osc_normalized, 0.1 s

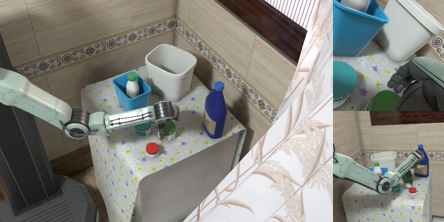R 278 619 68, 0 0 -100, -71 70 0, 98, tips 19 -3 149, 27 114 149, 5 115 150, -17 115 145. Camera 1238 19 1374, -58 36 -73, 51 86 2

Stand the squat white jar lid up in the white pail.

[0.002, 0.002, 0.002, 0.000, 0.000, 0.000, -0.69, 0.000, 0.000, 0.000, -0.001, -0.017, 0.003, 0.000, -0.006, 0.000, 0.000, -0.007, 0.000]
